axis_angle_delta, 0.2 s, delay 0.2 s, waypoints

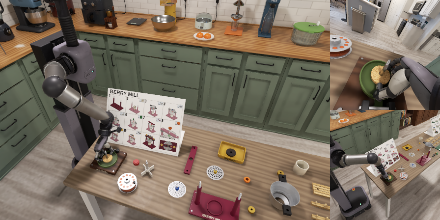R 446 -324 30, 41 -12 -90, -28 -96 1, 26, tips 13 12 91, 14 65 91, 5 38 52, -8 36 46. Base. Camera 1029 -807 921, -35 68 -64, 89 45 -1

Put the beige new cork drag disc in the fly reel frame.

position: 0.1 0.0 0.0; rotation: 0.35 0.32 -0.88 0.4; gripper: 3.3; thumb: 0.0 -0.5 0.2; index: 0.0 0.5 0.1; middle: 0.0 0.0 0.0; ring: 0.0 -0.1 0.1
base: 0.0 0.0 0.0
